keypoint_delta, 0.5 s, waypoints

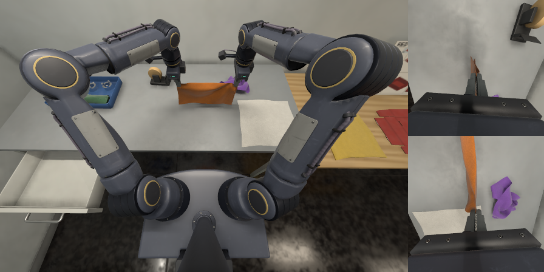R 154 466 520, 0 99 14, 0 -14 99, 2. L -122 467 519, 0 99 13, 0 -13 99, 2. Base. Head 0 63. Camera 1488, 0 89 45, 100 0 0

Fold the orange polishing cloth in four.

R500500502500501493500500502 L500499500500501494500500503 B500500499
